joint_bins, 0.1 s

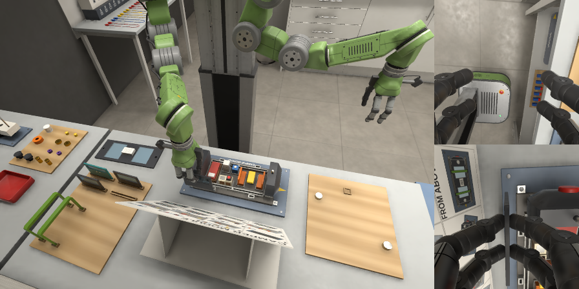R joints -28 7 62 32 137 126 -15, 518 46 142, -1 3 -100, -100 1 1, 0, tips 19 -7 147, 18 8 147, -18 8 146, -18 -7 146. L joints 80 -22 85 51 119 150 -139, 150 590 199, 0 0 -100, 100 5 0, 69, tips 18 43 147, 18 -42 146, -18 -42 147, -18 42 146. Torso joints 826. Base. Camera 909 287 776, -63 -23 -74, -28 96 -6

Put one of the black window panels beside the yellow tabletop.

119 136 120 127 129 126 138 0 128 128 128 128 128 128 128 128 128 128 128 128 128 128 128 128 128 128 128 141 128 128 128 128 128 128 128 128 128 128 128 128 128 128 128 128
